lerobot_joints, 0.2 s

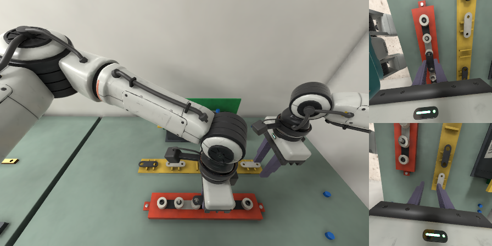R joints 97 52 -99 114 -88 85 -34, 414 -219 72, 0 0 -100, 99 11 0, 42. L joints 104 5 -103 113 99 -74 21, 296 -37 69, 0 0 -100, 100 10 0, 23. Torso joints 309. Base. Camera 153 9 484, 73 8 -68, 11 -99 0
{"right_j1.pos": 97.0, "right_j2.pos": 51.9, "right_j3.pos": -99.0, "right_j4.pos": 114.5, "right_j5.pos": -87.8, "right_j6.pos": 85.1, "right_j7.pos": -33.9, "right_grip.pos": 33, "left_j1.pos": 104.3, "left_j2.pos": 4.9, "left_j3.pos": -102.5, "left_j4.pos": 112.7, "left_j5.pos": 99.2, "left_j6.pos": -74.2, "left_j7.pos": 20.6, "left_grip.pos": 18, "t1.pos": 309.0, "forward.pos": 0.0, "left.pos": 0.0, "turn_left.pos": 0.0}

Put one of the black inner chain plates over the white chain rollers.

{"right_j1.pos": 97.0, "right_j2.pos": 51.9, "right_j3.pos": -99.0, "right_j4.pos": 114.5, "right_j5.pos": -87.8, "right_j6.pos": 85.1, "right_j7.pos": -33.9, "right_grip.pos": 33, "left_j1.pos": 103.7, "left_j2.pos": 4.7, "left_j3.pos": -103.2, "left_j4.pos": 112.8, "left_j5.pos": 98.3, "left_j6.pos": -73.7, "left_j7.pos": 21.0, "left_grip.pos": 8, "t1.pos": 309.0, "forward.pos": 0.0, "left.pos": 0.0, "turn_left.pos": 0.0}
